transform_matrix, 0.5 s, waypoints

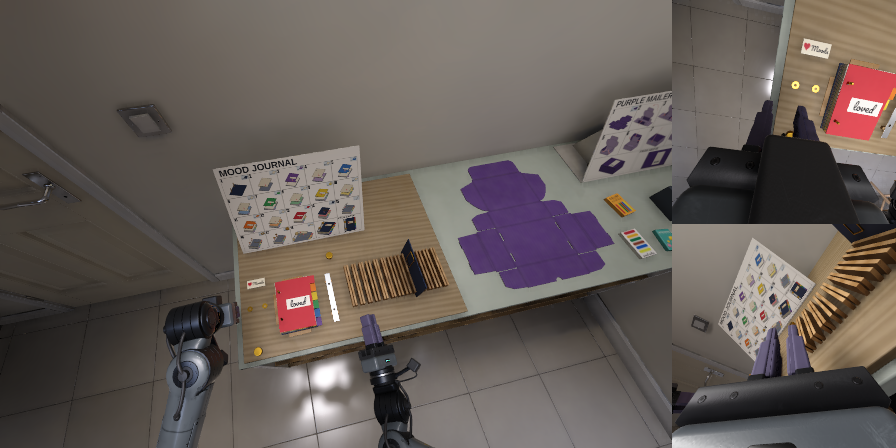R 348 -89 894, 98 21 -1, 14 -67 -73, 13. L 355 279 946, 25 5 -97, 21 -98 0, 30. Base. Head 0 62. Camera 224 0 1689, 47 0 -88, 0 -100 0
right matrix: 0.160 0.141 0.977 0.348 -0.711 -0.670 0.213 -0.089 0.685 -0.729 -0.007 0.894; gripper: 0.013
left matrix: 0.945 0.209 0.250 0.355 0.202 -0.978 0.050 0.279 0.255 0.003 -0.967 0.946; gripper: 0.030
base: 0.000 0.000 0.000
head: -0.002 1.084

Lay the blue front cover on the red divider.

right matrix: 0.055 0.206 0.977 0.377 -0.244 -0.946 0.213 -0.206 0.968 -0.250 -0.001 0.906
left matrix: 0.946 0.209 0.250 0.355 0.203 -0.978 0.051 0.279 0.255 0.003 -0.967 0.946
